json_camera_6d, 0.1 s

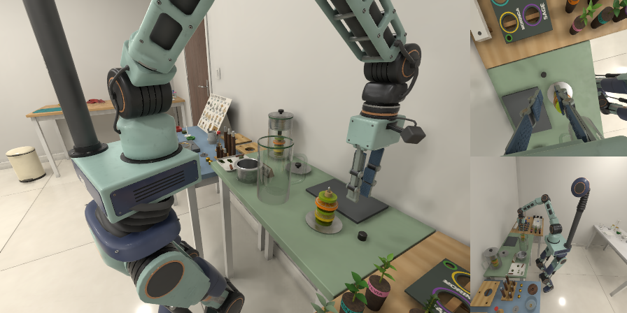R 303 82 508, 4 91 41, -90 21 -39, 32. Base. Camera 1205, -3 -91 -40
{"arm": {"position": [0.303, 0.082, 0.508], "rotation": [0.439, 0.351, -0.827, -0.898, 0.208, -0.388], "gripper": 0.032}, "base": [0.000, 0.000, 0.000]}

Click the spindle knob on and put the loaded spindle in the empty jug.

{"arm": {"position": [0.324, 0.125, 0.509], "rotation": [0.440, 0.346, -0.829, -0.897, 0.211, -0.388], "gripper": 0.032}, "base": [0.000, 0.000, 0.000]}
